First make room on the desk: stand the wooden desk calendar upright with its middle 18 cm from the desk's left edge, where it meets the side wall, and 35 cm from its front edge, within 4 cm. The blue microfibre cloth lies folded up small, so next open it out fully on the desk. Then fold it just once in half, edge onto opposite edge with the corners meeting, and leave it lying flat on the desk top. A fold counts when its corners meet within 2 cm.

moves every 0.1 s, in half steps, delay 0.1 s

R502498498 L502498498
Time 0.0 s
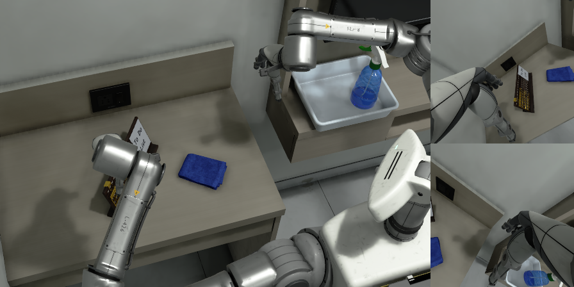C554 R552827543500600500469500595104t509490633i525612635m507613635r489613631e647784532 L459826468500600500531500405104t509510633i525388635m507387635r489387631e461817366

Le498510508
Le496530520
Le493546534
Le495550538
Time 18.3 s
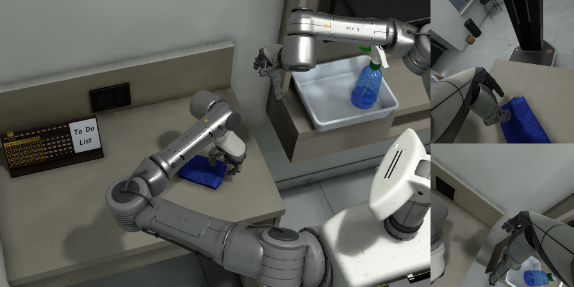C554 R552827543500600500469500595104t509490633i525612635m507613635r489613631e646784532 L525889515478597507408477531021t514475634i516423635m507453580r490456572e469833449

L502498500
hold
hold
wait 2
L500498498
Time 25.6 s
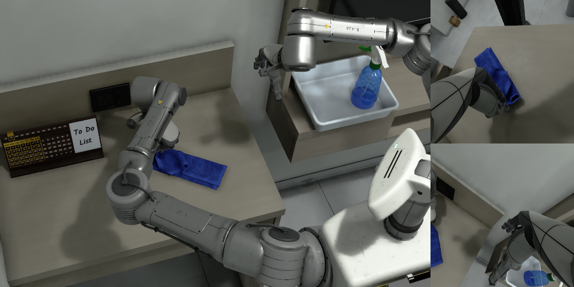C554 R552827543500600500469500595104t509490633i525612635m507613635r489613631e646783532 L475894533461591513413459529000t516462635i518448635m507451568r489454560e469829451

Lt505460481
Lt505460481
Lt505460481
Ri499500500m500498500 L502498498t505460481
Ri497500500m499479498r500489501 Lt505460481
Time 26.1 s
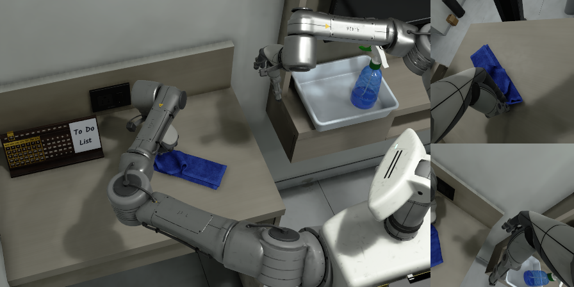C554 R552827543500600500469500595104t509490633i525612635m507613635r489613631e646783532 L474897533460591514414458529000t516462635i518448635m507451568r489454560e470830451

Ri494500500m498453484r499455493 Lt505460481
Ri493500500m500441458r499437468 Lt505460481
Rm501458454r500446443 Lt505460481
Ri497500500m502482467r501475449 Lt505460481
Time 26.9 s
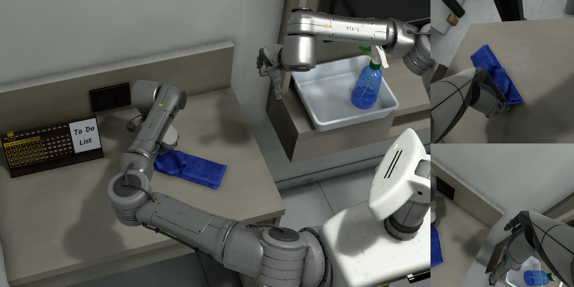C554 R552827543500600500469500595073t509490633i516612634m507547583r489542574e646783532 L474897533460591514414458529000t516462635i518448635m507451568r489454560e470830451

R488530478502494504500t501509501i500490501r500501498 Lt502484493i502508495m500501506r500502505
R481546468504490506500t502510500i500490500 Lt499505498i498482501r500501506
R477552464504488508500t501507500i500490500 Lt498512499i497478501m500502509r500503508
R477552462504488508500i500490500 Lt498514500i497477500r500501507
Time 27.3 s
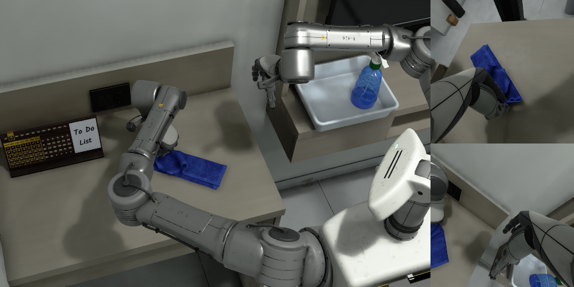C554 R549835539497600502464497593056t510501636i516600636m507547581r489543571e645787533 L474897533460591514414458529000t517462633i518440635m507452573r489455565e470830451

R479552462504488508500t501502499i500490500 Lt498510501i498488500r500501505
R479552462504488508500t501506500i500489500 Lt499503500i499493500m500500502
R477552462502490508500t502509500i500489500 Lm500499502
R477552464502490508500t502510500i500489500 L502484498t500499500
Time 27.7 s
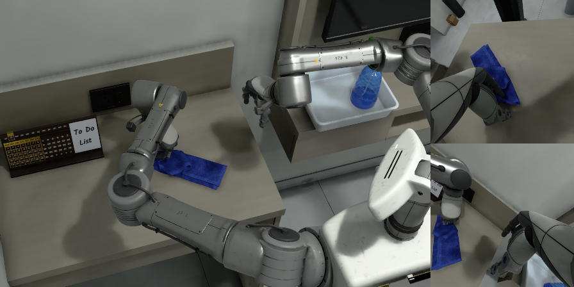C554 R543846531491600504457493590045t511505634i516586636m507547581r489543571e642793533 L474896533460591514414458529019t514474634i516425635m507454579r489457571e470830451

R479552464502488508500t502510500i500489500 L502460498t500499500
R479552464502488510500t502510500i500494500e486548500 L504440498498490498500
R479550462504488510500t502509500i500495500e484552500 L510434494496474494500i500502500
R479552462504488508500t501508500e484548498 L514450492494456488500i500503500
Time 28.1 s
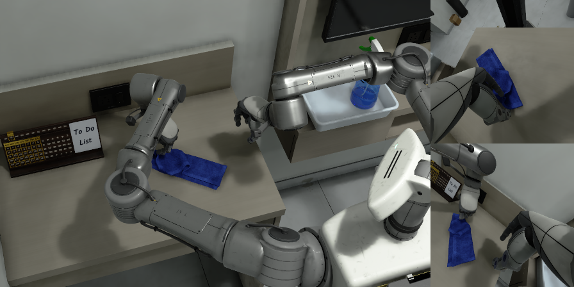C554 R537858523485599505450488586027t513518634i517575636m507547580r489543571e639801533 L475888532461591511412459525020t515474634i516422635m507453580r489457571e469827451

R479552464502488508500t501509500 L514478488492442484500
R477552466502488508500t500503500i500494499m500500499 L514496486494436480500i500502500
R477552468502490508500t501513497i502484496m500500497r500500498 L514502484496434480500e487510474
R479552472502492508500t500501500i499500500m500501500r500500501 L514500484498434478500e481504458
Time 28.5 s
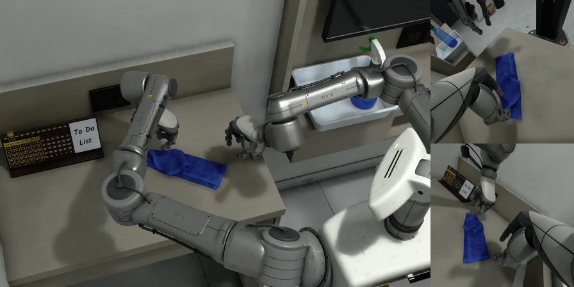C554 R532868517480598505444484582018t515526634i517573636m507547580r489543571e635811532 L477884530469595494405469493019t515473634i516424635m507453580r489457571e467825448

R483550474500492506500t500503500i500501500m500500501r500500501 L514500482502434478500
R484550480500494504500t499497502i498509502r500500501 L516498482504434480500
R482550484t500499501 L516500480506434480500
R484548488502498502500t500499500 L516502478510434480500
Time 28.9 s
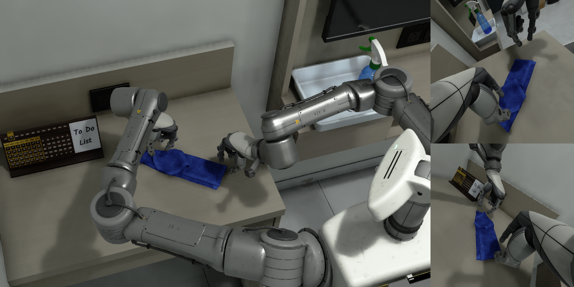C554 R527880511476597504440482578014t515529634i517570635m507547580r489543572e632819530 L482884526492598484419485443018t515473634i516425635m507453580r489457571e462826437

R484548490 L514502478512434480500
R486544492i500501500 L514502478514434482500
R488542494500500502500 L516502476516436484500
R494530496 L518504476518436488500
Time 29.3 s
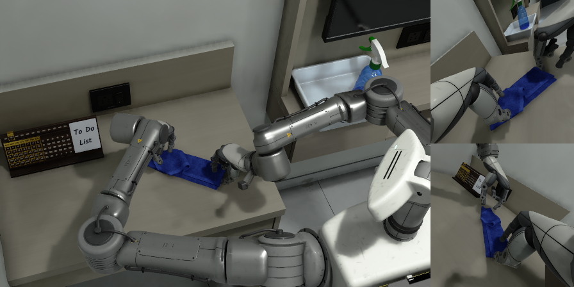C554 R523891510475597504440481578015t515529634i516572636m507547580r489543571e628826528 L485885522511599494455499411018t515473634i516425635m507453580r489457571e457827419

R498512498 L520506476518438490500
L520516480516450490500
L514532486512468494500
L508532494506484498500
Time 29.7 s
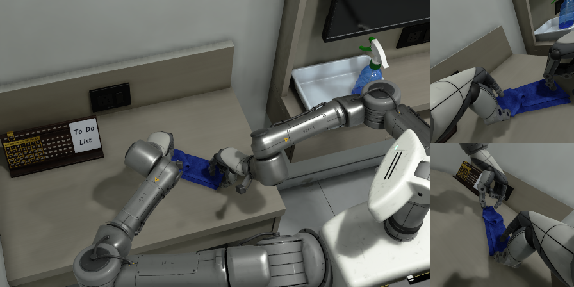C554 R522894509475597504440481578015t515529634i516572636m507547580r489543571e627829527 L488887519518598509491511401018t515473634i516425635m507453580r489457571e457830403

hold
L504502498
hold
hold
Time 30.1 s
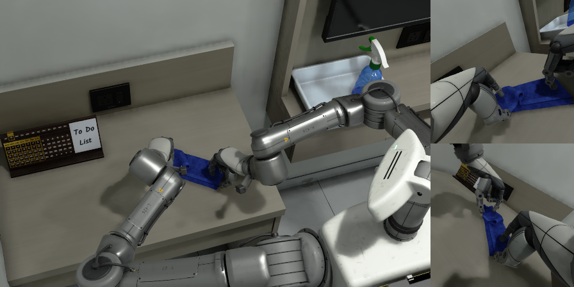C554 R522894509475597504440481578015t515529634i516572636m507547580r489543571e627829527 L489891518518598513498514401018t515473634i516425635m507453580r489457571e458836401

hold
hold
R504496498
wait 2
L502500498
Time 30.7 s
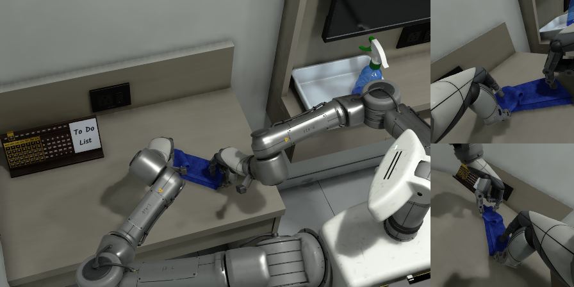C554 R522893509475597504440481578015t515529634i516572636m507547580r489543571e627829527 L489891518518598513498514401018t515473634i516425635m507453580r489457571e458836401

R506506498 L504508496502500500500
R508512496502500502500 L506516494506500500500
R506514496 L504518494508500500500
R504514496502500502500 L502520494510500500500
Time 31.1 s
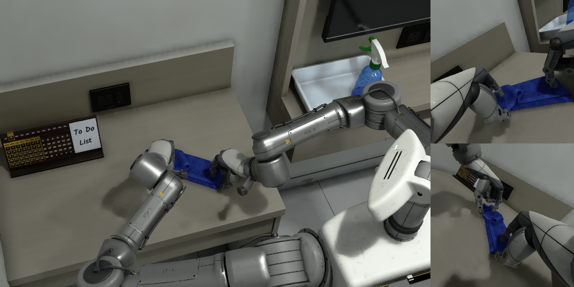C554 R523895509474596505440480577015t515529634i516572636m507547580r489543571e627830527 L489893518518597515498515401018t515473634i516425635m507453580r489457571e459838400

R502512500 L502516496510500500500
R502508500 L502512496
R500502502 L504504500
R498500504 L504500504
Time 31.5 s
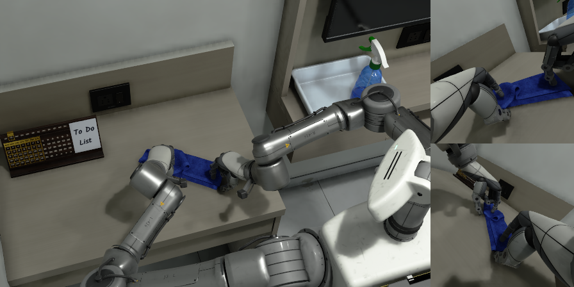C554 R523898509473596506440479577015t515529634i516572636m507547580r489543571e627831526 L489897517518596520498521402018t515473634i516425635m507453580r489457571e460843397

R496498506498500498500 L504498508
R496498506 L504498510498500500500
R496498506496500498500 L504498510494500500500
R496498506494500496500 L502496510488500500500
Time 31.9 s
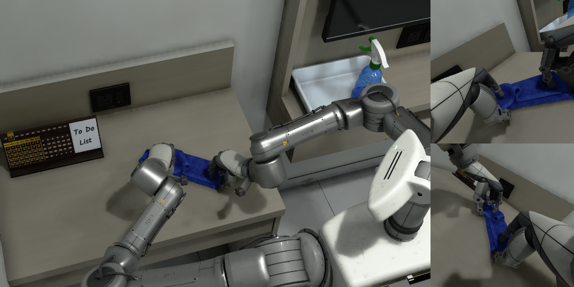C554 R522898510475597504440481578015t515529634i516572636m507547580r489543571e627831526 L490897519518596519498520402018t515473634i516425635m507453580r489457571e460844399

R496498508486500490500 L502496510482500502500
R496498508480500486500 L502496510478500502500
R498498506486500490500
hold
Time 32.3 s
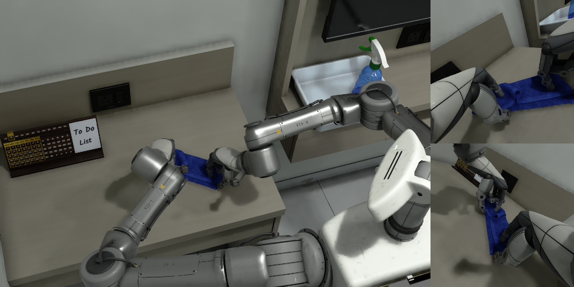C554 R521898512482598494439494579015t515529634i516572636m507547580r489543571e625829526 L490897521518598507498507400018t515473634i516425635m507453580r489457571e459840406

Lt500495499i501505499m500500499r500500499
Lt500491498i501509498m500500496r500500497
R502498498 Lt500491498i501509498
Lt499504501i499497501m500500502r500500501
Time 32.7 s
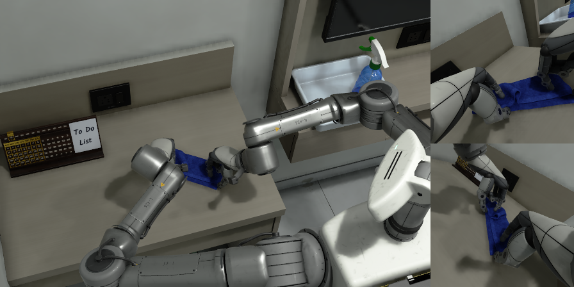C554 R521898512483598494439494579015t515529634i516572636m507547580r489543571e625828526 L490897521518598506498507400010t516468633i517431634m507453577r489457570e459839407

Lm500500502
Lm500500502
Lm500500501
Li500499500
Rt500502500i500497500 L502498500498500500500t501496500i500502500
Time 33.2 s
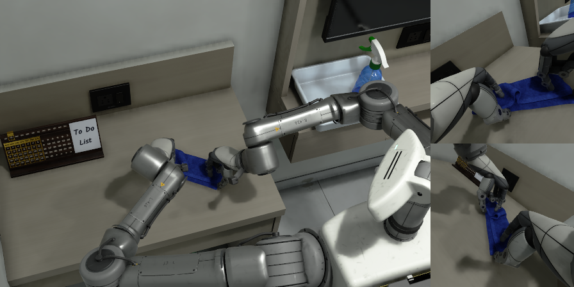C554 R521898512483598494439494579015t515529634i516572636m507547580r489543571e625828526 L490897521518598506498507400017t515473634i516426635m507453579r489457571e459839407

Rt501505500i500495500 L502498500494500500500t501494500i500505500
Ri500494500 L504496500492500502500
Ri500494500 Lt501496500i500505500
Rt501503500i501494500 Lt501496500i501505500
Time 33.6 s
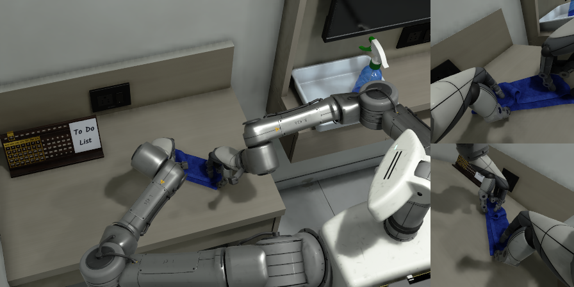C554 R521898512483598494439494579010t515531634i516569636m507547580r489543571e625828526 L490897521518598503498504400012t515469634i516429636m507453580r489457571e459838409

Rt501503500i501494500 Lt501496500i501505500
Ri501494500 Lt501496500i501505500
Rt501504500i501494499 L502498500t501496500i500505500
Ri501493499 Lt501496500i500505500
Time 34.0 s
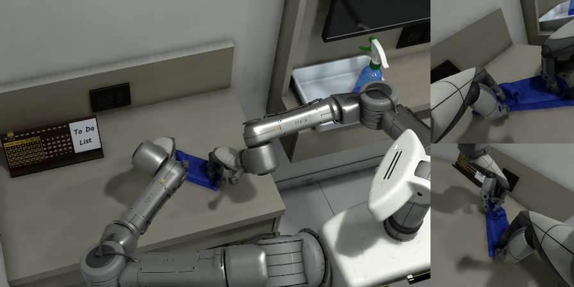C554 R521898512483598494439494579003t516536634i517562636m507547580r489543571e625828526 L490897521517598502498503400003t516464634i517435636m507453580r489457571e459838409

Rt501504500 Lt501496500i500505500
Rt500504501i500496500 L502498498t501496500i501505500
Ri500496499 Lt501496500i501506500
R502496500t501506500i501495499 Lt501496500i501506499
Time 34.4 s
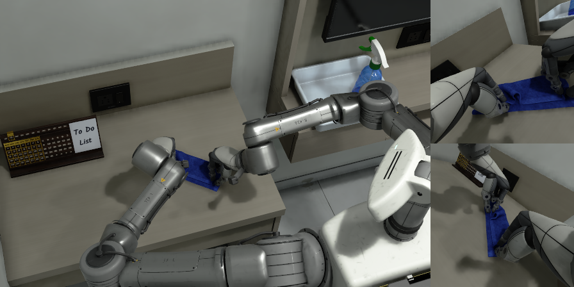C554 R521898512483598494439494579000t516538635i518557636m507547580r489543571e625828526 L490897521517598502498503400000t517459634i517440636m507453580r489457571e459838409

Rt502508499 Lt501495500i501507498
R502496498t502509499 L502496500t501494500i501507498
R502496498t501507498 Lt501495499i500503499
Rt501512496i501490496m500500498r500500498 L502494498t501492497i501508498m500500499r500500499
